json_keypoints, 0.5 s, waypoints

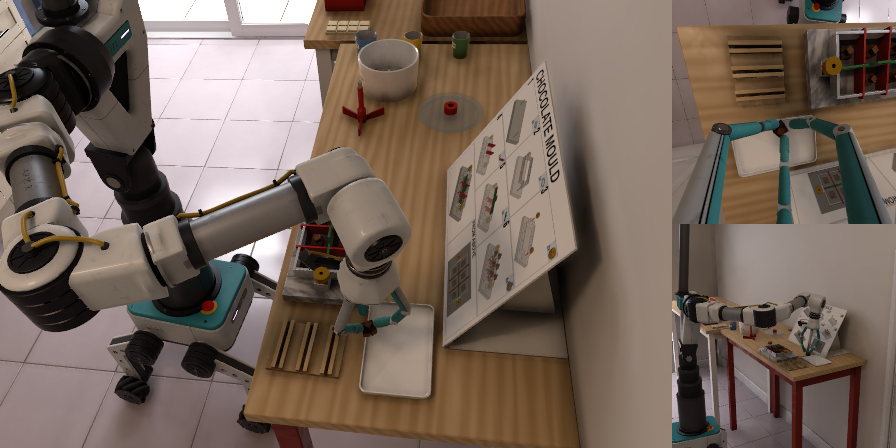R 613 -317 63, -10 17 -98, 49 87 10, 19, tips 0 -16 199, 13 8 199, -14 9 199. Base. Camera 765 -806 847, -24 64 -74, 96 26 -8
{"arm": {"points": [625.4, -337.8, 181.0, 603.4, -333.9, 61.4, 622.7, -299.8, 65.5], "thumb": [0.0, -15.6, 199.4], "index": [13.3, 8.1, 199.2], "middle": [-14.4, 9.2, 199.4]}, "base": [0.0, 0.0, 0.000]}

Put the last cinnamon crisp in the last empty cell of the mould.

{"arm": {"points": [550.1, -230.0, 201.8, 531.8, -216.1, 82.6, 559.9, -192.9, 86.6], "thumb": [0.0, -14.9, 199.7], "index": [13.3, 8.2, 198.8], "middle": [-12.9, 7.2, 199.6]}, "base": [0.0, -0.2, 0.000]}
